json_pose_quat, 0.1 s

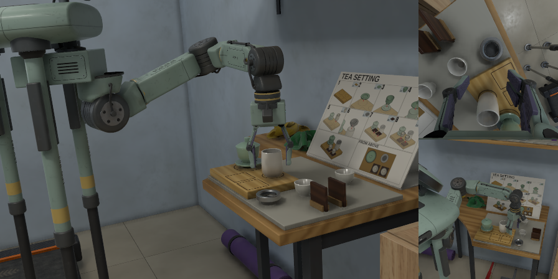R 665 -173 105, -1 0 -100, -99 15 1, 75. Base. Camera 533 -1288 426, -2 97 -22, 100 0 -9
{"arm": {"position": [0.665, -0.173, 0.105], "rotation": [0.000, 0.652, -0.758, -0.003], "gripper": 0.075}, "base": [0.000, 0.000, 0.000]}

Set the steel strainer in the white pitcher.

{"arm": {"position": [0.661, -0.194, 0.094], "rotation": [-0.002, 0.710, -0.705, 0.000], "gripper": 0.076}}
